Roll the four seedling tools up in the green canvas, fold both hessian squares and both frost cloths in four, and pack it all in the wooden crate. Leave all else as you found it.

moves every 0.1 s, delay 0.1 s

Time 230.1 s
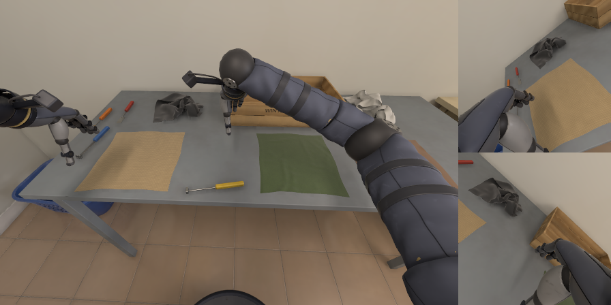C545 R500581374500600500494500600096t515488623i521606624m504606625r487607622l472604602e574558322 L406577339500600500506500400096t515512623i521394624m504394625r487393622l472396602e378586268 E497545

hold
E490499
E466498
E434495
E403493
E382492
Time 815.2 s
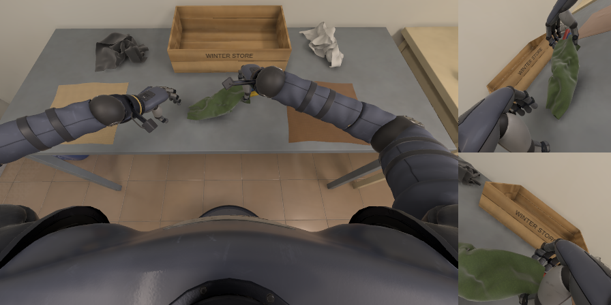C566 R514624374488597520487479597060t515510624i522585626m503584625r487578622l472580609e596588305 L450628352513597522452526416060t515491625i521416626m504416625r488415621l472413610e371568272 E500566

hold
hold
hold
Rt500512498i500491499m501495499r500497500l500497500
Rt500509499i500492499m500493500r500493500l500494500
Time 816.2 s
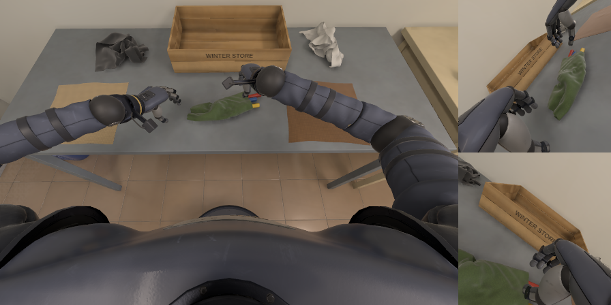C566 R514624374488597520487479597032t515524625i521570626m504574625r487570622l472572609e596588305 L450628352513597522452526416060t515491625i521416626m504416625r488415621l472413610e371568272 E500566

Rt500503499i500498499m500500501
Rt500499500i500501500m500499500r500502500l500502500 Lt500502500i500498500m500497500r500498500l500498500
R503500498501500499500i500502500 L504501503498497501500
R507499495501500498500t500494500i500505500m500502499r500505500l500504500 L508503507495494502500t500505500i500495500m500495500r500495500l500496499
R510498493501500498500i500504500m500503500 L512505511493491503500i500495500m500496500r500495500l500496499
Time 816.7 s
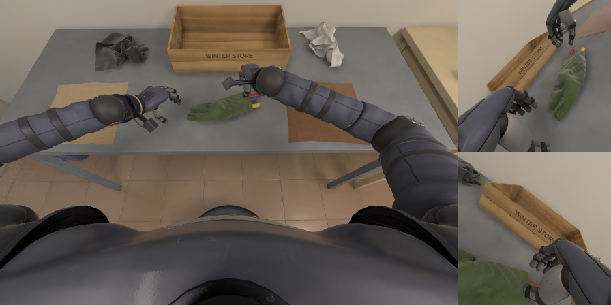C566 R514624373489597520487478597030t515524624i521570625m504571625r487571622l472573609e596588305 L451628352512597521453524415063t515492625i521415626m504414625r487414621l472411609e372569273 E500566

R512498492501500498500i500503500l500503500 L514506514491488504500t500505500i500495500m500496500r500495500l500496498
R513499491502500497500t500495500i500505500m500504500r500504500l500504500 L515507514490488504500t500505500i500495500m500495500r500495500l500495498
R515499491502499497500m500504500l500504500 L515508513490488504500t500506500i500495500m500495500r500495500l500494498
R515499490502499497500t500495500i500505500m500505500r500504500l500505500 L514509511492489504500t500505500i500495500m500495500r500495500l500494498
R515499489503499498500 L512510509494492503500r500497500
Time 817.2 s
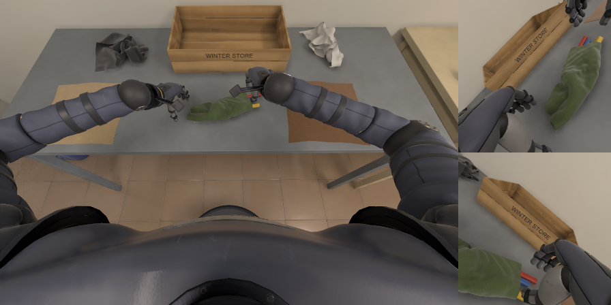C566 R522623368494597524485476596045t515517624i521577625m504577625r487577622l472579609e604587300 L459632359502600504473504404081t514501625i521405626m504406625r487405621l472404607e385578290 E500566

R514500489503498498500r500502500 L508512506497496501500
R513501490503498499500 L505513502
R512502491503497500500 L503514501e504504503
R512503492503497500500e516495488 L503513501
R511504493503497501500 L503512501
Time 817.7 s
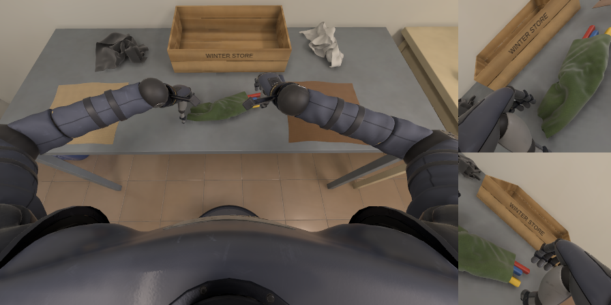C566 R529623364495596529481471594050t515514624i521579625m504579625r487580622l472582609e611586294 L462639361500600500478500402085t514503625i521403626m504404625r487403621l473404607e389581293 E500566

R509504495503496501500 L502512500
R506504496502497501500 L500509500
R503503497502498501500 L500506500
R501502498 L500503500
L500501499
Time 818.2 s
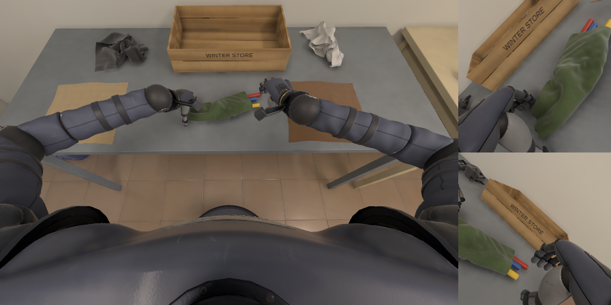C566 R533625361492594533476466591050t515514624i521579625m504579625r487580622l472582609e617585288 L463644362500600500478500402085t514503625i521403626m504404625r487403621l473404607e390583293 E500566

hold
L500500500
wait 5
Lt501501500i500499500r500501500l499501500
Lt501497500i500503500m500503500r500503500
hold
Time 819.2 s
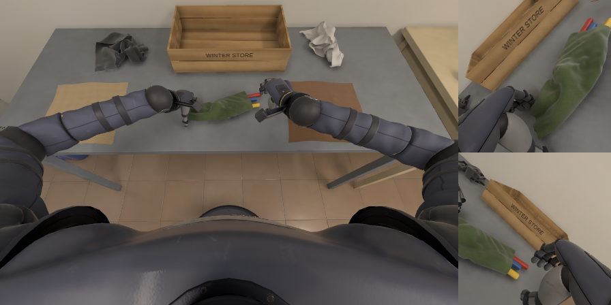C566 R533625361492594533476466591050t515514624i521579625m504579625r487580622l472582609e617585288 L463644361500600500478500402086t515504625i521402626m504404625r487403621l473406608e390583293 E500566

hold
Lt500498500i500499500r500505500l500499500
Lt500489501i500504501m500504500l499500500
Lt500497500i500501500m500501500
Lt500492500i500504500m500503500l500501500
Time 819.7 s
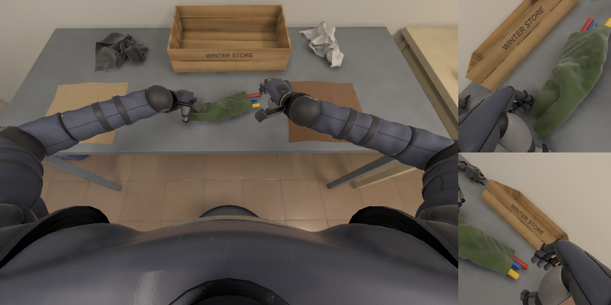C566 R533625361492594533476466591050t515514624i521579625m504579625r487580622l472582609e617585288 L463644361500600500478500402072t515495625i521407627m504408625r487410621l472408608e390583293 E500566

Lt499503499i500500499m500501500r500499500l500499500
Li500501499
Lt500496500i500501500m500502500r500503500l500503501
Lt501486500i500505501m500505500r500504500
Lt500499500i500501500m500501500r500504500l501504501
Lt500493499i500507499m500504499r500505500l500504500
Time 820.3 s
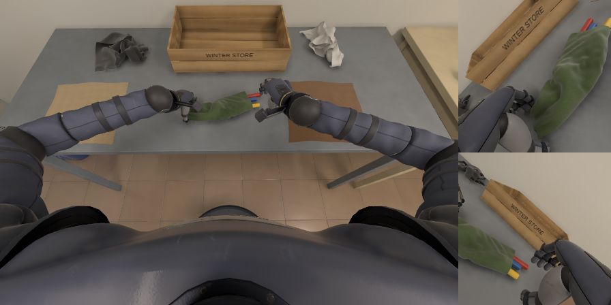C566 R533625361492594533476466591050t515514624i521579625m504579625r487580622l472582609e617585288 L463644361500600500478500402059t516487625i521412626m504413626r488412621l472411609e390583293 E500566

Lt499504499i500496499m500501500r500501500l500499500
Li500502500m500502500r500501500l500499500
Lt500502500i500501500r500501500
Li500505500m500504500r500503500l500504500
Li500504500
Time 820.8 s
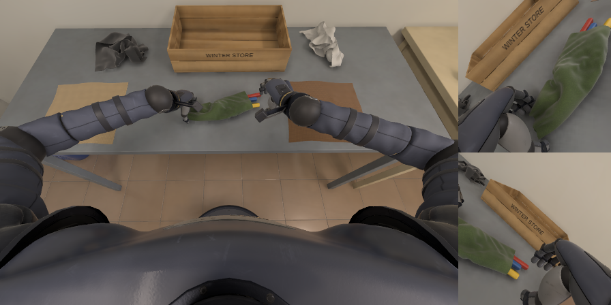C566 R533625361492594533476466591050t515514624i521579625m504579625r487580622l472582609e617585288 L463644361500600500478500402060t515489624i521414626m504414625r488415621l472412610e390583293 E500566

Lt500495500i500501500m500501500r500504500l500504500
Lt501487499i500505500m500502500r500504500l500504500
Lt500499500i500501500m500501500r500504500l500504500
Lt500493499i500506499m500505499r500505500l500505500
Lt501486498i500511499m500508499r500505500l500505500
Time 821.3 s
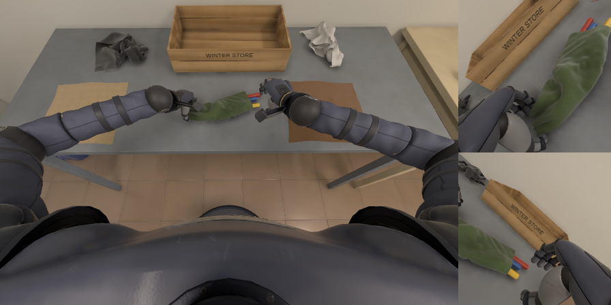C566 R533625361492594533476466591050t515514624i521579625m504579625r487580622l472582609e617585288 L463644361500600500478500402047t516481624i521419626m504418625r488421621l472419610e390583293 E500566

Lt501483497i500511499
Lt501481495i500512498m500508499r500505500l500504500
Lt500492498i500507499m500507500r500506500l500506500
Lt500499501i500503500r500506500l500506500
Lt499505503m500503501r500506500l500506500
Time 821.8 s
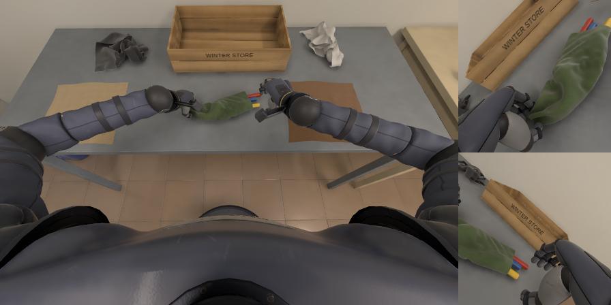C566 R533625361492594533476466591050t515514624i521579625m504579625r487580622l472582609e617585288 L463644361500600500478500402013t516461620i521435623m504431624r488430621l472428610e390583293 E500566

Lt499505502i500500501m500502500r500505500l500505500
Lt500504501m500502500r500504500l500504500
Lt500496499i500504500m500503500r500503500l500503500
Lt501493498i500505499m500504499
Lt501485496i500508498m500505499r500502500l500502500
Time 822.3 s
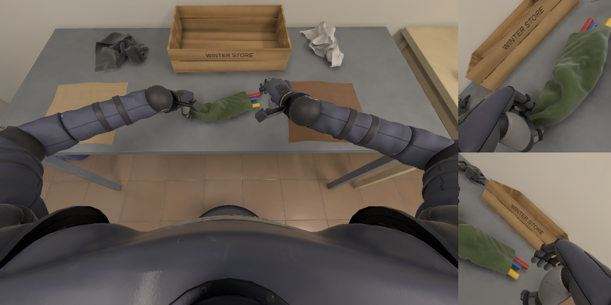C566 R533625361492594533476466591050t515514624i521579625m504579625r487580622l472582609e617585288 L463644361500600500478500402013t516464622i521437624m504435625r488437621l472435610e390583293 E500566

Lt502485494i500509497m500506498r500502500l500502500
Lt501488495i499507498m500505499r500503500l500503500
Lt501490496i499507498m500504499r500503500l500503500
Li499508498
Li500509497m500503500r500502500l501502500
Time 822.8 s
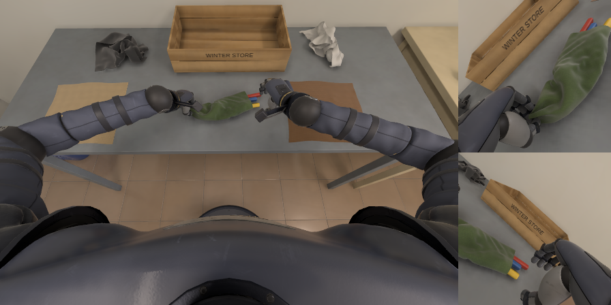C566 R533625361492594533476466591050t515514624i521579625m504579625r487580622l472582609e617585288 L463644361500600500478500402000t516453619i520441624m504442623r488440622l472439610e390583293 E500566

Lt502491496i500510497r500502500l501502500
Li500511497m500502500r500502500l500502500
Lt501490496m500502500r500502500l500502500
Li499511496r500502500l500502500
Lt502489496i499512496m500502500r500502500l500502500
Lt502489495m500502499r500502500
Lt502488495m500503499r500502500l500502500
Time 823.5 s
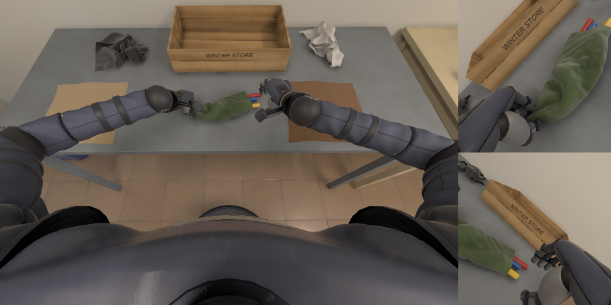C566 R533625361492594533476466591050t515514624i521579625m504579625r487580622l472582609e617585288 L463644361500600500478500402000t516452620i521441625m504446623r488445622l472443610e390583293 E500566

Li499513495
Lr500501500
Lt502488494i499514495r500501500l500501500
hold
hold
Lt502487494m501502500
hold
Lr500501500
Li499515495m500502499l500501500
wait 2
Li500515494m500502499
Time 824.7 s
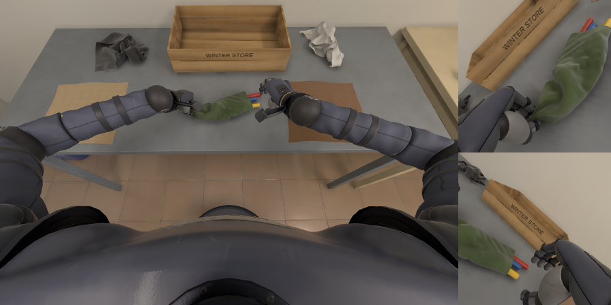C566 R533625361492594533476466591050t515514624i521579625m504579625r487580622l472582609e617585288 L463644361500600500478500402000t515452620i520441626m504449623r488448622l472446610e390583293 E500566

Lt503486493
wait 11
L500497500500499500500
L500494500499498500500
L500490501499498499500
L501488501500497498500
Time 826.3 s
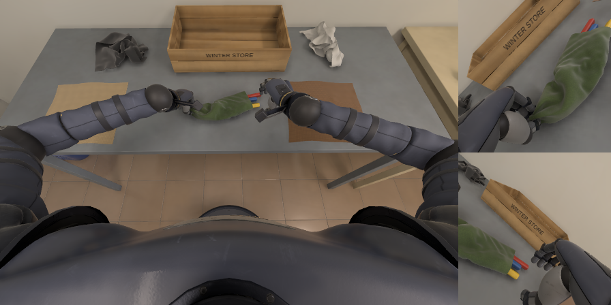C566 R533625361492594533476466591050t515514624i521579625m504579625r487580622l472582609e617585288 L463643361500600499480499402000t516452621i521442626m504449623r488448622l472447610e390583294 E500566

L500487500500497498500
L500487500499498498500
L500487501499498498500
L501487501500498499500
L502487501501498499500
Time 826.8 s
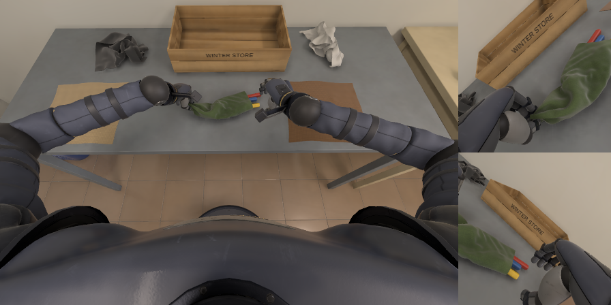C566 R533625361492594533476466591050t515514624i521579625m504579625r487580622l472582609e617585288 L463635362504600499485499401000t516452621i521442626m504449623r488448622l472447610e389580294 E500566

L502488500500499498500
L501488500500499498500
L501487501501499498500
L502487501501499498500
L503488501500499498500
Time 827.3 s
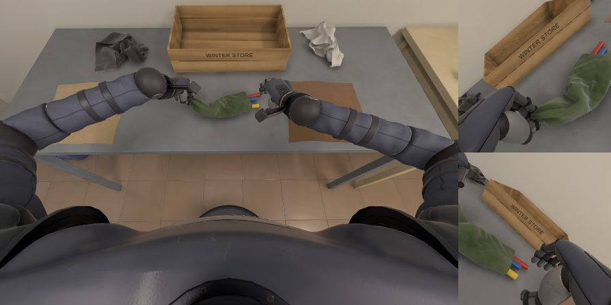C566 R533625361492594533476466591050t515514624i521579625m504579625r487580622l472582609e617585288 L464629362507600500487501401000t516452621i521442626m504449623r488448622l472447610e388579294 E500566

L503488501501499498500
L503488501501499498500e499494502
L503488501501499498500
L504488501501499498500
L505488501501499497500
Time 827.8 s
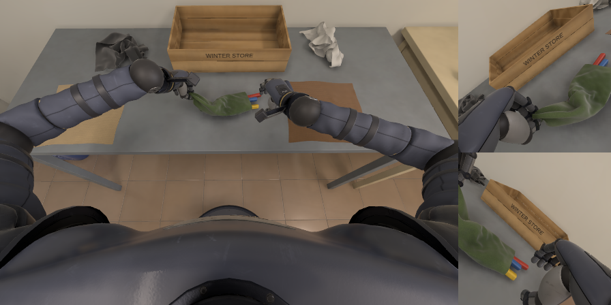C566 R533625361492594533476466591050t515514624i521579625m504579625r487580622l472582609e617585288 L466623363511599501489503401000t516452621i521442626m504449623r488448622l472447610e388577295 E500566

L505488501502499497500
L504488501502500498500
L504488501501500498500
L505489501501500498500
L505491501502500498500
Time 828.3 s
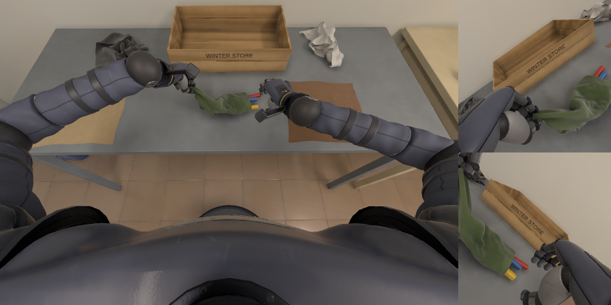C566 R533625361492594533476466591050t515514624i521579625m504579625r487580622l472582609e617585288 L469615364516599504490506401000t516452621i521442626m504449623r488448622l472447610e389576296 E500566

L503493500
L502495500501499499500
hold
L501499500
L500499500
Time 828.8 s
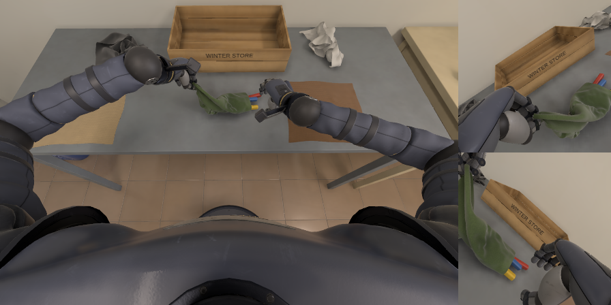C566 R533625361492594533476466591050t515514624i521579625m504579625r487580622l472582609e617585288 L470613364518598507491508401000t516452621i521442626m504449623r488448622l472447610e389576297 E500566

hold
hold
hold
hold
hold
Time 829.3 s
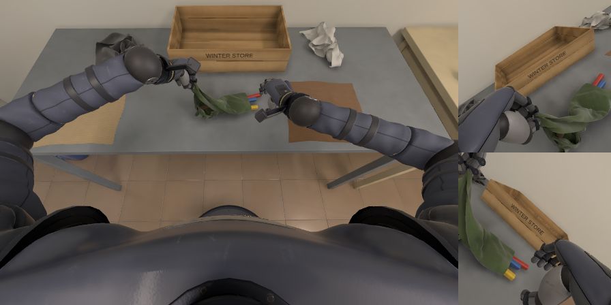C566 R533625361492594533476466591050t515514624i521579625m504579625r487580622l472582609e617585288 L470612364518598507491508401000t516452620i521442626m504449623r488448622l472447610e389576297 E500566

hold
hold
hold
hold
hold
L500499503500501500500
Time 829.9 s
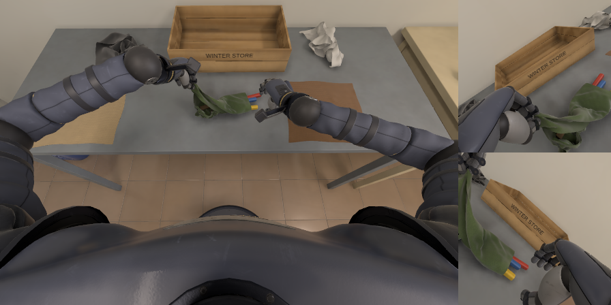C566 R533625361492594533476466591050t515514624i521579625m504579625r487580622l472582609e617585288 L470612364518598507491508401000t516451620i521442626m504449623r488448622l472447610e389576297 E500566

L501497506
L501496509500501500500
L501496511500501501500
L502497511500502501500
L502497511
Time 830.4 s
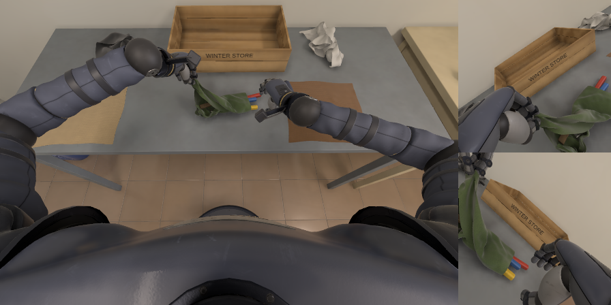C566 R533625361492594533476466591050t515514624i521579625m504579625r487580622l472582609e617585288 L471611369517598506489508401000t516451620i521442626m504450623r488448622l472447610e390575299 E500566

L501497512501501501500
L501498511501501501500
L502499511500501501500
L502499511500501501500
L501499511501501501500e504495506
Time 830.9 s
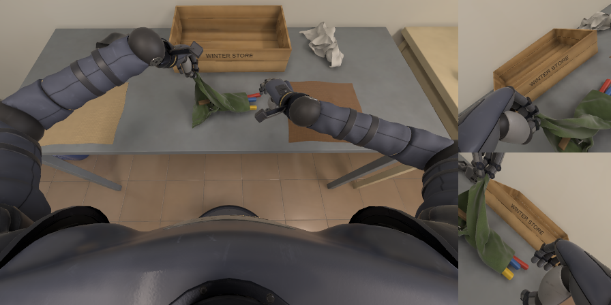C566 R533625361492594533476466591050t515514624i521579625m504579625r487580622l472582609e617585288 L472610376516599506486508401000t516451620i521442626m504450623r488448622l472447610e394574303 E500566

L501500511501501501500
L501501511500501501500
L501501511500501501500
L501502512
L501503511501500501500
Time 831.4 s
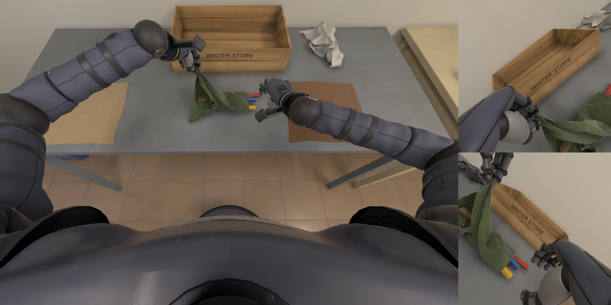C566 R533625361492594533476466591050t515514624i521579625m504579625r487580622l472582609e617585288 L472611382514599506484508402000t516451620i521442626m504450623r488448622l472447610e397573306 E500566

L501503511501501501500
L502503511500501501500
L501504511500500501500
L501505511501500502500
L501505510
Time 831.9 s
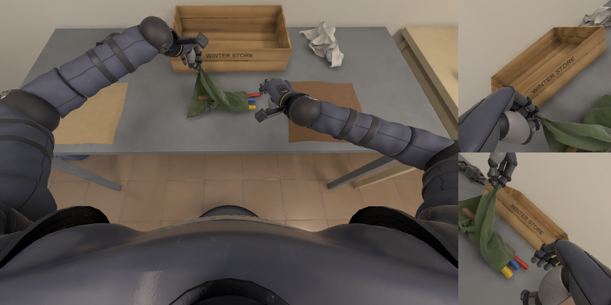C566 R533625361492594533476466591050t515514624i521579625m504579625r487580622l472582609e617585288 L473613388511599507483509402000t516451620i521442626m504450623r488448622l472447610e401573309 E500566

L501505508
L501504507
L500503505500501501500
L500501502
hold
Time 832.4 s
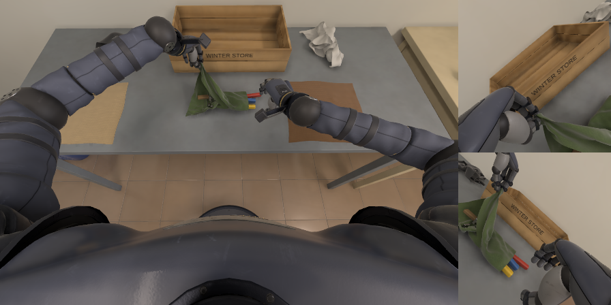C566 R533625361492594533476466591050t515514624i521579625m504579625r487580622l472582609e617585288 L473615392510599507482508402000t516451620i521442626m504450623r488448622l472447610e404574310 E500566

hold
hold
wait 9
L501498501
L503495502
L505492503501501501500
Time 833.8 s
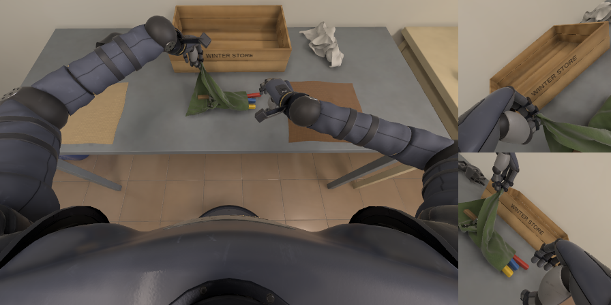C566 R533625361492594533476466591050t515514624i521579625m504579625r487580622l472582609e617585288 L474614392510599507482509402000t516451620i521442626m504450623r488448622l472447610e404573310 E500566

L507490503502501501500
L507489503502501501500
L507489503502501501500
L506489504502501501500
L507489504
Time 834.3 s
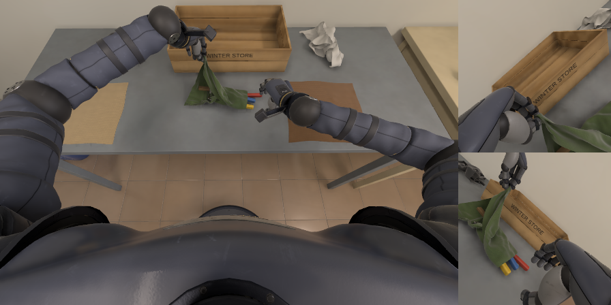C566 R533625361492594533476466591050t515514624i521579625m504579625r487580622l472582609e617585288 L477609394508599510480511403000t516451620i521442626m504450623r488448622l472447610e406572312 E500566

L507490503501501501500
L507490503502502501500
L506489503
L506489503502501501500
L507490504502501501500
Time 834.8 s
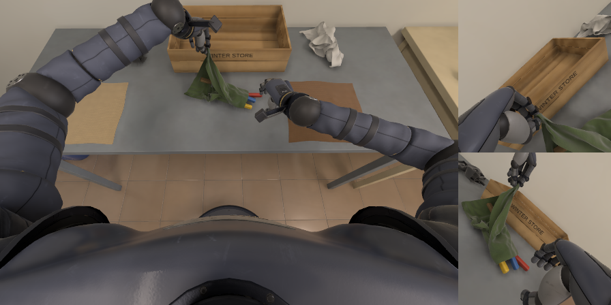C566 R533625361492594533476466591050t515514624i521579625m504579625r487580622l472582609e617585288 L481602396507599513477514404000t516451620i521442626m504450623r488448622l472447610e410569315 E500566

L507490504501501501500e505491505
L506489503501501501500
L506489503502501501500
L506490503502501501500
L505491503
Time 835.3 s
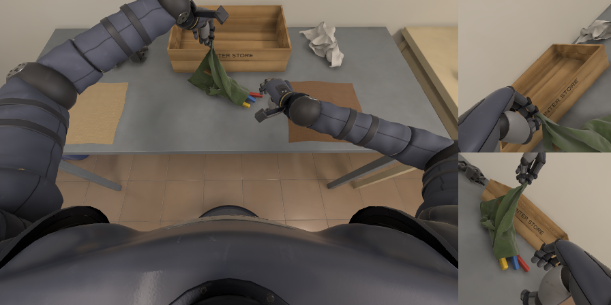C566 R533625361492594533476466591050t515514624i521579625m504579625r487580622l472582609e617585288 L484597398505599516475516405000t516451620i521442626m504450623r488448622l472447610e413565318 E500566

L504494502501501500500
L503496501
hold
hold
L500499500
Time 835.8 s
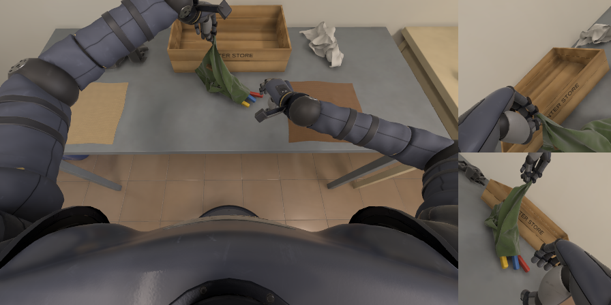C566 R533625361492594533476466591050t515514624i521579625m504579625r487580622l472582609e617585288 L486595399505599516474517405000t516451620i521442626m504450623r488448622l472447610e414564318 E500566

hold
hold
hold
hold
hold
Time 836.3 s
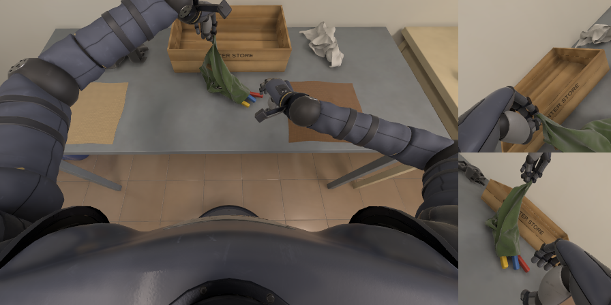C566 R533625361492594533476466591050t515514624i521579625m504579625r487580622l472582609e617585288 L486595399505599516474517405000t516451620i521442626m504450623r488448622l472447610e414564318 E500566

hold
hold
hold
hold
hold
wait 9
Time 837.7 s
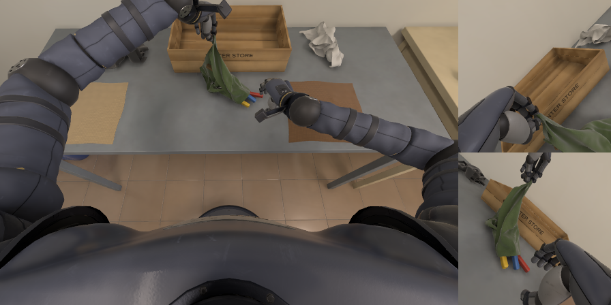C566 R533625361492594533476466591050t515514624i521579625m504579625r487580622l472582609e617585288 L486595399505599516474517405000t516451620i521442626m504450623r488448622l472447610e414564318 E500566

hold
hold
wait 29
R499499500500501500500 L499503498500501500500
R497499501500502500500t500499500i500501500m500501500r500501500l500501500 L497506496
R494500501500503500500 L494509495500502500500
